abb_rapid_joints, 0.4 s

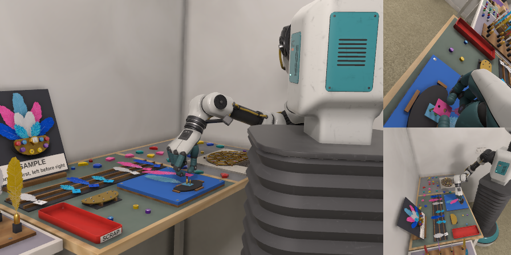R joints -15 37 134 54 -77 -29, 317 -229 47, 0 -2 -100, 56 83 -2, 9, tips 18 30 107, 18 62 108, 6 45 63, -10 43 56, -22 42 51. Torso joints 356. Base. Camera 280 866 391, 2 -98 -18, -100 -3 4
MoveAbsJ [-15.3,37.4,134.5,54.4,-77.1,-28.7], vmax, fine, tool0;
g_MoveTo 9.0;
Set_thumb [18.2,29.7,107.3];
Set_index [18.1,62.1,107.6];
Set_middle [6.3,45.3,62.8];
Set_ring [-10.1,43.3,55.6];
Set_little [-21.8,41.8,50.5];
Set_torso [356.2];
Set_base [0.0,0.0,0.0];

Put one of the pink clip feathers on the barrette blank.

MoveAbsJ [-15.3,35.0,133.9,52.3,-78.4,-30.5], vmax, fine, tool0;
g_MoveTo 0.0;
Set_thumb [18.7,35.8,104.4];
Set_index [19.2,55.5,104.3];
Set_middle [6.3,45.4,62.8];
Set_ring [-10.2,43.6,55.4];
Set_little [-21.4,41.8,50.5];
Set_base [0.1,0.0,0.0];
